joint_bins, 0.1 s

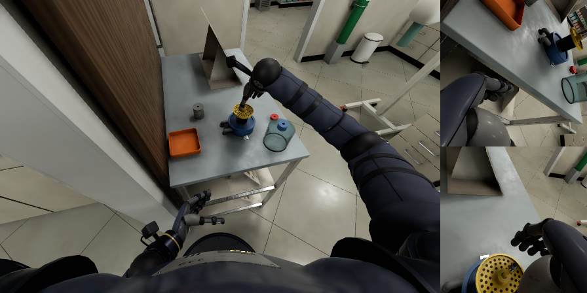R joints 60 30 -54 99 31 -89 80, 633 -130 154, 12 24 -96, 90 -43 0, 73, tips 15 2 124, 21 90 125, 4 91 125, -13 91 122, -28 93 108. L joints -45 24 -30 139 -6 -23 106, 260 10 55, 28 -95 -17, -84 -33 43, 96, tips 15 12 123, 21 -106 124, 4 -106 125, -13 -107 122, -28 -104 102. Torso joints 722. Camera 122 -4 573, 57 -3 -82, -6 -100 0

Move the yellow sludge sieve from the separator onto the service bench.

127 128 128 128 127 129 128 191 128 130 128 128 127 128 128 127 128 128 127 128 128 127 128 128 128 128 128 128 128 128 255 128 128 128 128 128 128 128 128 128 128 128 128 128 128 128 128
